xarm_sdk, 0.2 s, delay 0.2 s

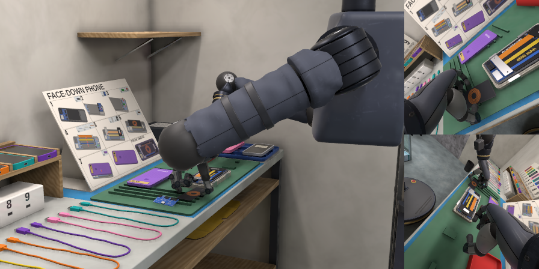R 437 -320 919, 0 0 -100, 14 99 0, 19, tips 16 23 107, 17 71 108, 6 43 74, -10 40 66, -22 39 60. L 439 -36 862, -1 0 -100, -99 14 1, 33, tips 15 -14 110, 16 -81 111, 7 -44 72, -10 -40 63, -22 -40 57. Base. Camera 54 1215 1291, 27 -94 -20, -96 -27 0
right.set_servo_cartesian([437.2, -320.4, 918.9, 179.8, 0.1, 172.1])
right.set_gripper_position(172)
right.move_thumb(16.4, 22.6, 106.5)
right.move_index(17.2, 70.7, 108.0)
right.move_middle(6.1, 43.4, 74.1)
right.move_ring(-9.8, 40.1, 66.1)
right.move_little(-21.5, 39.2, 59.6)
left.set_servo_cartesian([438.8, -36.1, 861.8, 179.5, 0.0, -98.2])
left.set_gripper_position(291)
left.move_thumb(15.0, -14.1, 110.0)
left.move_index(15.5, -80.5, 111.1)
left.move_middle(6.7, -43.6, 71.8)
left.move_ring(-10.3, -39.8, 62.7)
left.move_little(-22.2, -40.4, 56.8)
base.move(0.0, 0.0, 0.0)

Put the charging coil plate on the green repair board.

right.set_servo_cartesian([437.4, -320.4, 918.7, 179.8, 0.0, 172.1])
right.set_gripper_position(170)
right.move_thumb(16.3, 22.4, 106.5)
right.move_index(17.2, 70.8, 107.9)
right.move_middle(6.6, 43.5, 74.2)
right.move_ring(-9.9, 40.1, 66.5)
right.move_little(-20.9, 39.1, 60.0)
left.set_servo_cartesian([437.3, -35.6, 862.3, 179.5, 0.1, -98.2])
left.set_gripper_position(340)
left.move_thumb(15.0, -9.2, 112.0)
left.move_index(15.6, -80.4, 111.2)
left.move_middle(6.7, -43.6, 74.2)
left.move_ring(-10.3, -39.7, 65.5)
left.move_little(-21.6, -39.2, 59.2)
